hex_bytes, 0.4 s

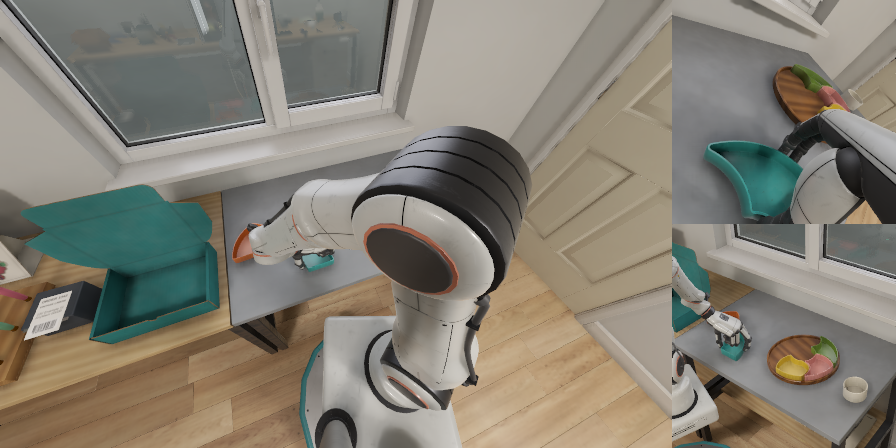R -79 693 389, 1 100 0, 63 0 78, 91, tips 21 10 177, 34 122 178, 9 122 178, -14 57 91, -30 56 82. Base. Camera 727, 0 80 60, 100 0 0

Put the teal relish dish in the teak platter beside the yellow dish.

8038027C08008008007198058257FA7FF7E57FA8007D78058058037B58028197C0800800800
